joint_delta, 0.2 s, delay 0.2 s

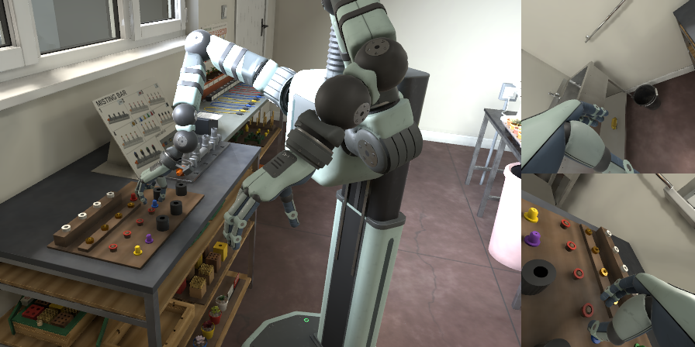R joints 124 50 16 126 21 41 -31, 444 -301 54, 4 -1 -100, 99 -16 4, 31, tips 13 18 104, 20 61 105, 5 61 105, -9 33 56. L joints 160 -14 -62 125 -56 -16 -18, 407 352 344, 0 0 -100, -100 0 0, 81, tips 13 10 103, 18 -89 104, 3 -89 105, -11 -90 102. Torso joints 709. Base. Camera 631 789 662, -40 -81 -43, -91 42 5

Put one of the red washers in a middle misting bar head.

R479491507488490503500501t500500500i500500500m500500500r500500500 L500500500499500500500500 B500500500
